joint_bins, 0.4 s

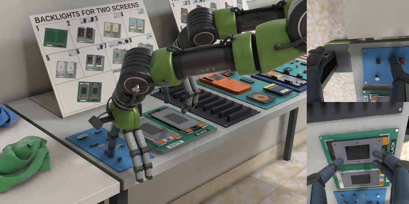R joints -46 5 75 -34 -55 -120, 432 67 864, 0 0 -100, -100 0 0, 59, tips 0 -39 146, 12 38 146, -12 37 147. L joints 32 -19 93 29 -51 124, 324 336 827, -10 2 -99, 98 -17 -10, 126, tips 0 76 145, 12 -74 147, -12 -74 147. Torso joints 812. Base. Camera -379 924 1366, 67 -63 -39, -68 -73 3

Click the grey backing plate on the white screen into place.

128 128 128 128 128 128 121 128 128 128 128 128 128 128 128 128 132 132 125 129 125 124 255 128 127 129 128 128 128 128 128 128 128 128 128 128
